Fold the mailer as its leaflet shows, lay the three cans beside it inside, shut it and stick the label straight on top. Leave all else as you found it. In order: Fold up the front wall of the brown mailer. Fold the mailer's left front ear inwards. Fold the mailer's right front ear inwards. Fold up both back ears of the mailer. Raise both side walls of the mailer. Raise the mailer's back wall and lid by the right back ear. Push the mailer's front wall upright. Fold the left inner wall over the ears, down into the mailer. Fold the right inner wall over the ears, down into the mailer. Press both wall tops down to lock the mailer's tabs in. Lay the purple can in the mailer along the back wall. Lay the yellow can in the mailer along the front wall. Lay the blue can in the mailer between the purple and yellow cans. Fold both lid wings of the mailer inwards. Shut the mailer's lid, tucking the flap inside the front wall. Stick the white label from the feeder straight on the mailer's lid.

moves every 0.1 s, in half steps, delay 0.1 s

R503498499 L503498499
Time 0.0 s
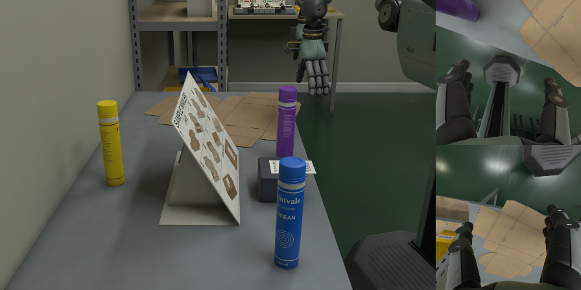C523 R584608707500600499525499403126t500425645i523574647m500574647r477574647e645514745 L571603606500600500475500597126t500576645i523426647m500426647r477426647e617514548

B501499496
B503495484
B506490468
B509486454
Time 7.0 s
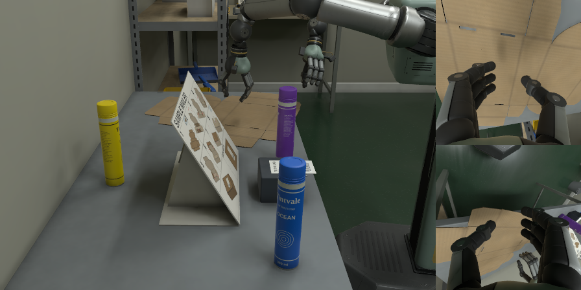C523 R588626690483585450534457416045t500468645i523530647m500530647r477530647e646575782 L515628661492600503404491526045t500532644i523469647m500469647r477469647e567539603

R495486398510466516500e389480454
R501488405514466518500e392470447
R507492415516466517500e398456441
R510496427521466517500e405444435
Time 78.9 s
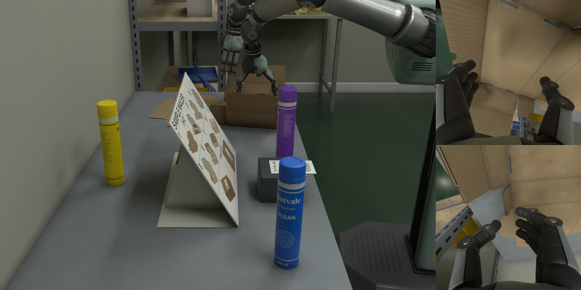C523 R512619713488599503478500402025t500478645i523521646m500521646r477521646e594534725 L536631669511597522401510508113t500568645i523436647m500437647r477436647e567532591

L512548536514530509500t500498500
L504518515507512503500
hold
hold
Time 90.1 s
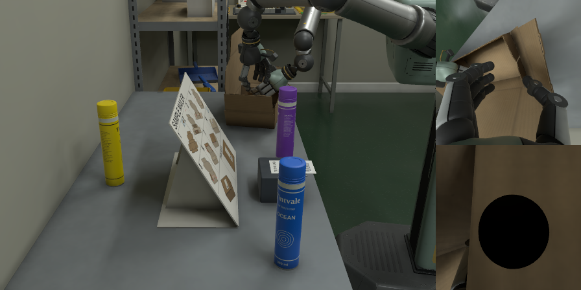C523 R538642704424562519478504402000t500492644i523508646m500506646r477504646e604553753 L527609634511594531447532421050t500535645i523467646m500467646r477467646e573530558

L446498413523442475500
L455522403531458477500
L466550402537476482500
L479570422536492490500e517564446
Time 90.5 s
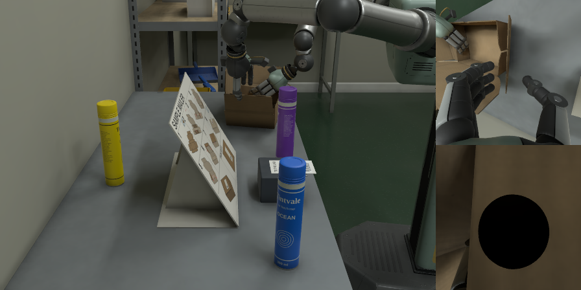C523 R538642704424562520478504402000t500491644i523508646m500506646r477504646e604553753 L517613614513583554481556419050t500535645i523467646m500467646r477467646e577543541

L495582473522498495500
L509578528510500498500
L516544560506502501500
L517508563509500500500
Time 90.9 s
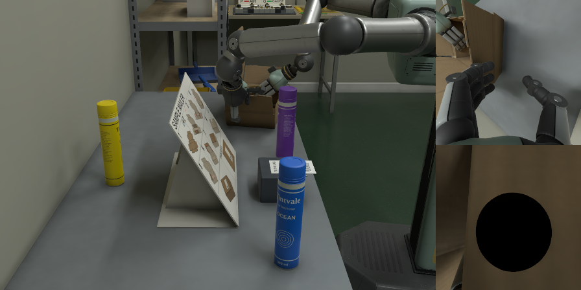C523 R538642704424562519478504402000t500492644i523508646m500506646r477504646e604553753 L517628616515575564483566426050t500535645i523467646m500467646r477467646e576553539

L516494560512500497500
L516496556514500498500
L515498558514500498500
Ri500481491m500483492r500488494 L515500558510500498500m500499500r500499501
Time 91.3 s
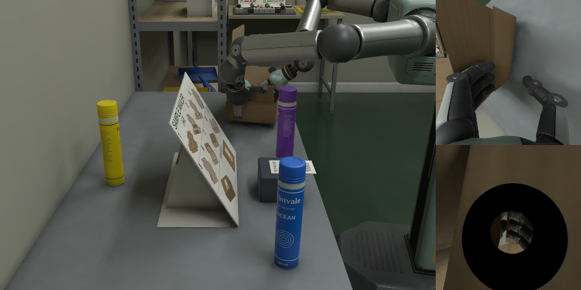C523 R538642705423561519478504402000t500491644i523509647m500505646r477502645e604553753 L520627628516568571485573433049t500535645i523468646m500468646r477468646e576558539

L515502558507500499500i500498500m500498500r500498501
Rt500530481i500482492r500489494 L514502555507500499500
L512500536
L507498519502502501500i500497501m500497501r500497501
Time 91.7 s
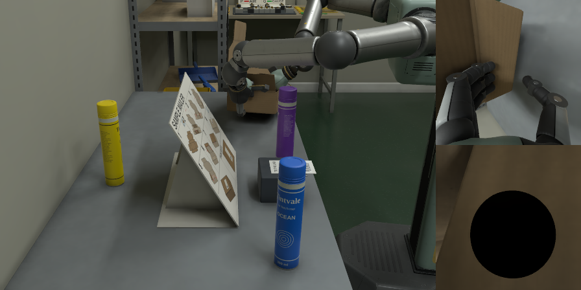C523 R539642705423561519478503402000t500489645i523510647m500504646r477498644e605553754 L522627637517564575486577437048t500535645i523470646m500469646r477469646e575562541

Li500496501m500496501
Li500495501m500495501r500495501
L505500509i500494501m500494501r500494501
L502502496i500493501
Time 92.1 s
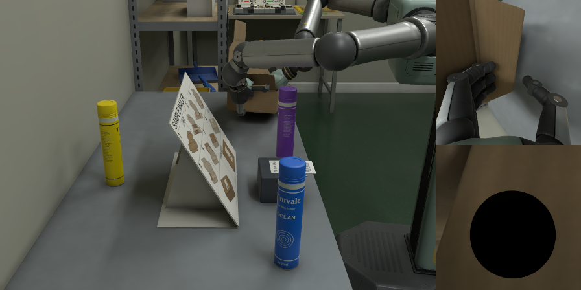C523 R539642705423561519478503402000t500489645i523509647m500504646r477498644e605553754 L522627637517564575486577438048t500535645i523470646m500470646r477470646e575562541

L499502484496502500500m500493501r500493501
L497500474495500502500i500493501
L494500471495500502500m500495501r500495501e503484499
L493502468495500502500
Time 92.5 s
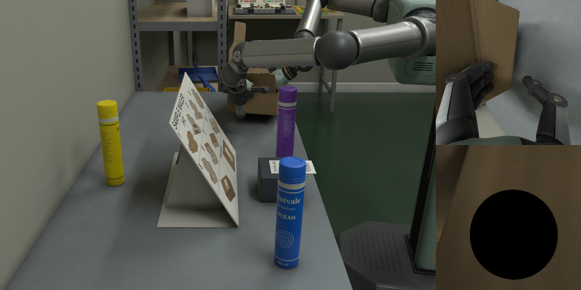C523 R538642704423561519478503402000t500489645i523509646m500504646r477499644e604553753 L521628632517566574486576436053t500535645i523464647m500464647r477465647e575560540

L493500468495500502500i500499500m500499500r500498500
R505510498503498504500 L495500464493500501500r500499499
R507506499502498505500r500489493 L492500461490500502500i500501500m500501499r500500499
R509506500502500505500 L492502461488500501500i500502500m500503500r500501500
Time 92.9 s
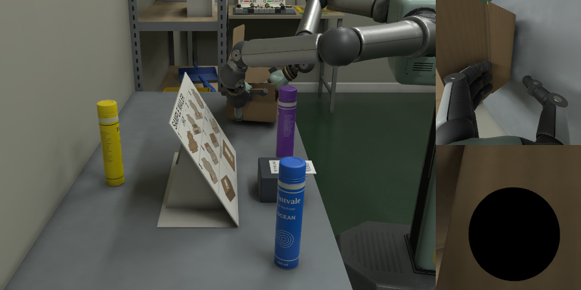C523 R539642704422560520478504402000t500490644i523507646m500505646r477502645e604554752 L519629623516569570485572432053t500535644i523463647m500464647r477464647e576558538

R509504500503500508500i500485493m500484491r500486492 L493502463488500501500i500503500m500503500r500503500
R506502501503498508500 L497500479
Rt500529482m500483491r500484491 L501498494i500502499
hold
